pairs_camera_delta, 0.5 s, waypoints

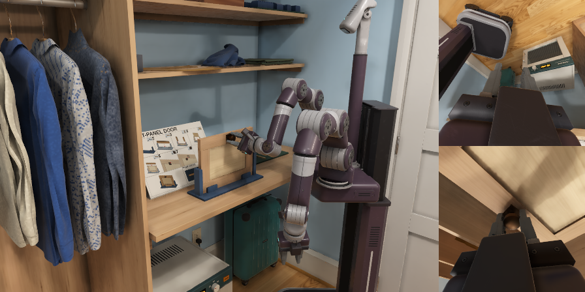R 58 -35 1550, -69 -20 69, -42 89 -17, 31. L 244 388 1173, 4 82 58, -100 8 -4, 40. Base. Camera 1514, -1 -96 -28

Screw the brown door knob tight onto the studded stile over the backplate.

R: position x=+1 y=-1 z=+1 rotation rx=+0.1 ry=+0.1 rz=-0.1 grip=+19 | L: position x=+0 y=+0 z=+0 rotation rx=-0.1 ry=+0.0 rz=+0.0 | base forward=+0 left=+0 turn_left=+0.0
